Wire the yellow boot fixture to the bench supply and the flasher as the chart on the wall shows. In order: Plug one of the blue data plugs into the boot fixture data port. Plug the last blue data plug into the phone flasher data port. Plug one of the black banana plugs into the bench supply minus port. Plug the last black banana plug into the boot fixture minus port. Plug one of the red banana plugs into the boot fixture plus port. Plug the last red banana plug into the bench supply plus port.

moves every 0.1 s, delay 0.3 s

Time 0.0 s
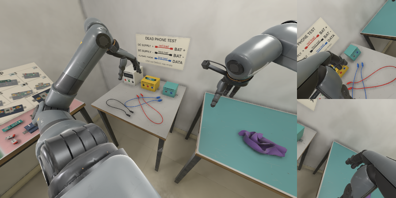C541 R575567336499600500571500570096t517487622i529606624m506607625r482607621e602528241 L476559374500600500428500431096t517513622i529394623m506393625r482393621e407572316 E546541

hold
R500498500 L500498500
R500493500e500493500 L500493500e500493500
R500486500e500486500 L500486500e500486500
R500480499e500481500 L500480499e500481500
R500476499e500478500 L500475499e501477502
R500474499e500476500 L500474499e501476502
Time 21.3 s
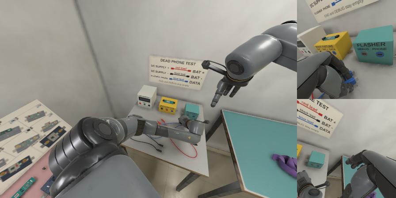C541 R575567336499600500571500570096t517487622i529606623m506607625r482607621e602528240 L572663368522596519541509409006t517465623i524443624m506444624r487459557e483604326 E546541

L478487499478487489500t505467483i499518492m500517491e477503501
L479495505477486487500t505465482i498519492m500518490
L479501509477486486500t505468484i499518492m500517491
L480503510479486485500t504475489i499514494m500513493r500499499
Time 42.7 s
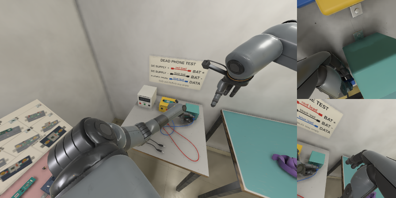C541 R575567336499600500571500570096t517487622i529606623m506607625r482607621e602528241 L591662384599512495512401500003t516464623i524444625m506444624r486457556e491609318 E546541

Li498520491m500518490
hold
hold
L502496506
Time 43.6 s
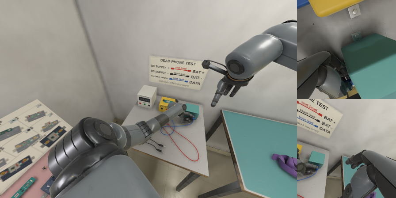C541 R575567336499600500571500570096t517487622i529606623m506607625r482607621e602528241 L592662385599512495512401500003t516463622i524443625m506443624r486457556e491609318 E546541

R500500499 L500499498
R500500499 Lt505467484i498519492m500516491
Lt504468484i499518492
Li498519491
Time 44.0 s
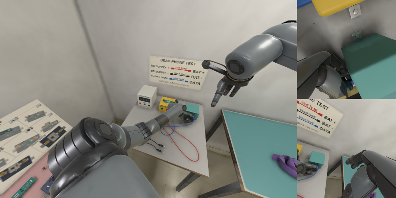C541 R575567336499600500571500570096t517487622i529606623m506607625r482607621e602528240 L592662384599512496512401499004t516463623i524444625m506443624r486457556e490610317 E546541

Lt503473488i499515493m500513493
L501500500t501490497i500505498m500505498
L501500501500501501500t500501500i500499500m500499500
L501498501501500504500t500501500i500498500m500499500
L501498500503500508500t500502500i500498500m500498500
L500498500504500511500t500502500i500498500m500498500
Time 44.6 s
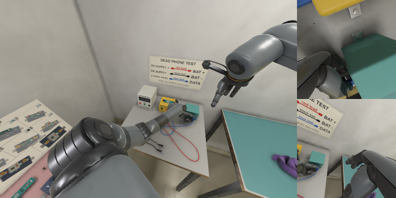C541 R576567336499600500571500570096t517487622i529606623m506607625r482607621e602528240 L592662384599512495512401500005t516464623i524443625m506443625r486457556e491609318 E546541

L500497499505500513500t500505500i501494500m500495500r500501502
L500498499504500512500i500496500r500502505
R499500500 L498498500503500509500t501502501m500498500r500503506e500497504
L491498499502500505500r500502507
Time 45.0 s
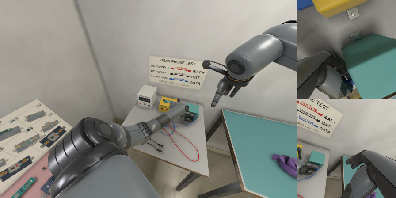C541 R575567336499600500571500570096t517487622i529606623m506607625r482607621e602528240 L592662384597522496522403496010t516466623i525440625m506440625r486457556e492609318 E546541

L484497497r500501505
L478494492r500500504
L475490486
R500499499 L476487480
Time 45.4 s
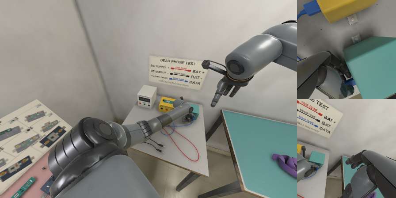C541 R575567336499600500571500570096t517487622i529606623m506607625r482607621e602528240 L589661383593536497536407491017t517470624i525436625m506437625r487460564e488609318 E546541

L480485477
L484486479
L487489483e482507491
L493494490e489503496
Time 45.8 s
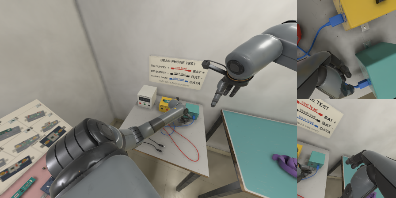C541 R575567336499600500571500570096t517487622i529606623m506607625r482607621e602528240 L579656377593536498536407491017t517470624i525436625m506437625r487460566e476617312 E546541

hold
hold
hold
hold
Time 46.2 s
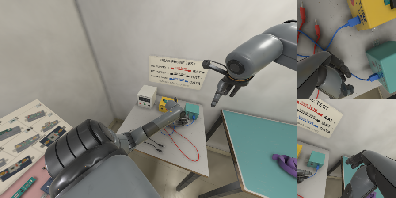C541 R575567336499600500571500570096t517487622i529606623m506607625r482607621e602528241 L574653371593536498536407491017t517470624i525436625m506437625r487460566e471619309 E546541

hold
Lt500501500i500498500m500500499
Lt499510501i501488502m500507494
Lt499525502i502473502m500518477
Lt500536499i503465499m500519461
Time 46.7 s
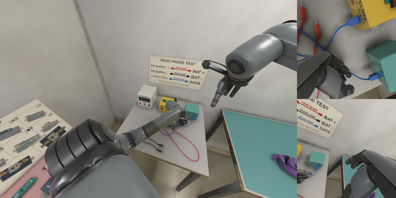C541 R575567336499600500571500570096t517487622i529606623m506607625r482607621e602528240 L574653371593536497535407491017t517470624i525436625m506437625r487460566e471619309 E546541

Lt501533497i503471497m500511461
Lt501521496m500502478
Lm500500492
Lm500499496
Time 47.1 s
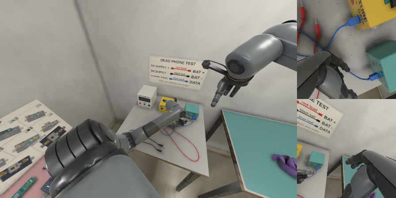C541 R575567336499600500571500570096t517487622i529606623m506607625r482607621e602528240 L574653370593536497535407491043t516492626i527411627m506455601r487460566e471619309 E546541

Lm500499496
L494500496501503503500t500494502i500505501
L484500490503508508500t500489502i499511501
L475500485505514512500t500489501i499510500
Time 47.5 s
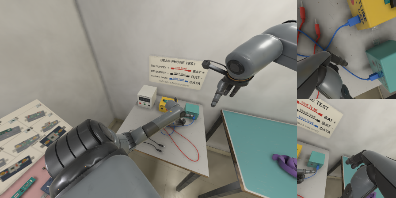C541 R575567336499600500571500570096t517487622i529606623m506607625r482607621e602528240 L574653370593536497535407491069t517512622i529397624m506457578r487460566e472619309 E546541

L468500481507518514500t500489499i499507499
L464500477510521516500t500490494i500507493
L462500475512522516500t500488488i499510487e467494505
L462500474514522515500t500488486i499511485e463492504
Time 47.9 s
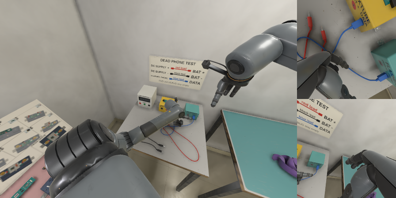C541 R575567336499600500571500570096t517487622i529606623m506607625r482607621e602528240 L566653365586548486545413480053t517501624i528408626m506456575r487460566e464618310 E546541

L461501474515523514500t500490489i499510490
L461502473516523512500t500490494i499511495
L462503473518522510500t500491498i499510499
L462503473519522508500t500495500i500505500e453481493
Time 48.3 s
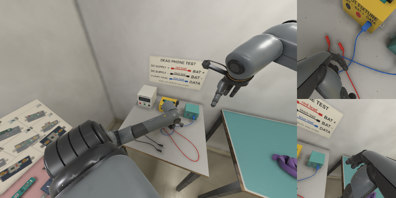C541 R575567336499600500571500570096t517487622i529606623m506607625r482607621e602528240 L548654354565571473552432448031t517486611i527421611m506456575r487460566e448615311 E546541

L461503473519522506500t500498500i500505500e450475491
L461504473519521504500e450472487
L462505473519521502500t500499500e451468484
L466504475517519500500t500497500e456465483
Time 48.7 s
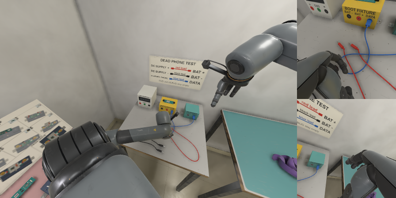C541 R575567336499600500571500570096t517487622i529606623m506607625r482607621e602528240 L533656343547585475540455420017t517477608i526432609m506456575r487460566e433610309 E546541

L471503479515516499500t500496500e464467483
L475504482512514498500t500498499i500503499m500500499e471470484
L480504486510512497500t500499500i500499500m500501500e478474487
L487502491507508498500i500499500m500501500
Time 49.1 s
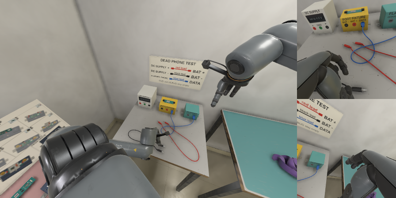C541 R575567336499600500571500570096t517487622i529606623m506607625r482607621e602528240 L515657331537592489510485402013t517475608i526435609m506456575r487460566e409593301 E546541

L494501496
L498501500
Lm500499500
hold
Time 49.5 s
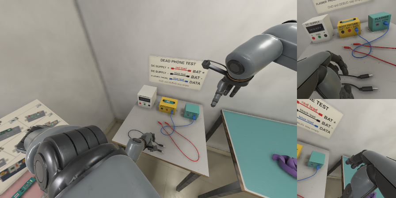C541 R575567336499600500571500570096t517487622i529606623m506607625r482607621e602528240 L507658325538592496494498400011t517473608i526435609m506457575r487460566e402585297 E546541

hold
L506509495
L512519492
L513523493
